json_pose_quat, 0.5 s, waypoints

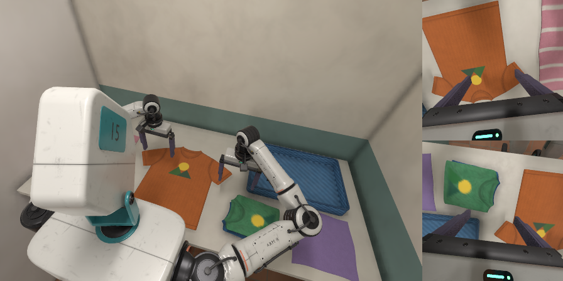R 442 -252 164, 0 0 -100, 0 100 0, 128. L 498 133 157, 0 0 -100, 0 100 0, 128. Base. Camera -97 -254 887, 71 17 -69, 29 -95 7
{"right": {"position": [0.442, -0.252, 0.164], "rotation": [0.002, 0.000, -1.000, 0.000], "gripper": 0.128}, "left": {"position": [0.498, 0.133, 0.157], "rotation": [0.001, 0.000, -1.000, 0.001], "gripper": 0.128}, "base": [0.000, 0.000, 0.000]}

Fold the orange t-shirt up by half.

{"right": {"position": [0.440, -0.254, 0.164], "rotation": [0.000, 0.000, -1.000, 0.000]}, "left": {"position": [0.497, 0.132, 0.157], "rotation": [0.000, 0.000, -1.000, 0.000]}, "base": [0.014, 0.000, 0.044]}
